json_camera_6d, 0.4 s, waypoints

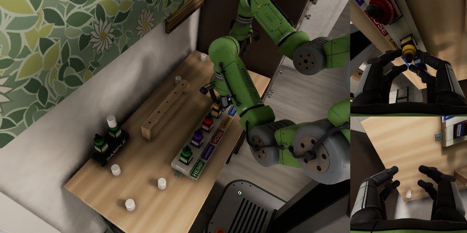R 260 -268 1020, -2 63 78, -75 51 -43, 43, tips 18 -29 146, 18 30 146, -18 29 146, -18 -29 147. L 179 -55 904, 14 56 82, -46 -70 55, 23, tips 18 20 146, 18 -19 146, -18 -9 143, -18 8 142. Base. Camera 763, 2 -62 -78
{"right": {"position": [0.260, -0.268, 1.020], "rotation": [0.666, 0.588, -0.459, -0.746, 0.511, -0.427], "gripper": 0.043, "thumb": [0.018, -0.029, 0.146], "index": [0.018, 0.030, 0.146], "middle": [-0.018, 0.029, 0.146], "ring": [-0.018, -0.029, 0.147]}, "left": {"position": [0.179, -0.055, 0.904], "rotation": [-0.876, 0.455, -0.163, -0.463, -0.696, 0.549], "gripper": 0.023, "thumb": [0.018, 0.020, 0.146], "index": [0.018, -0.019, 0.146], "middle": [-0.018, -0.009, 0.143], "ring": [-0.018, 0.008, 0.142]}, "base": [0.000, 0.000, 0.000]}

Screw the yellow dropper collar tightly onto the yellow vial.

{"right": {"position": [0.259, -0.268, 1.019], "rotation": [0.669, 0.583, -0.461, -0.743, 0.513, -0.430], "gripper": 0.043, "thumb": [0.018, -0.030, 0.146], "index": [0.018, 0.030, 0.146], "middle": [-0.018, 0.028, 0.146], "ring": [-0.018, -0.029, 0.146]}, "left": {"position": [0.179, -0.043, 0.897], "rotation": [-0.890, -0.237, 0.390, 0.436, -0.695, 0.572], "gripper": 0.008, "thumb": [0.018, 0.011, 0.143], "index": [0.018, -0.005, 0.141], "middle": [-0.018, -0.008, 0.143], "ring": [-0.018, 0.007, 0.143]}, "base": [0.000, 0.000, 0.000]}
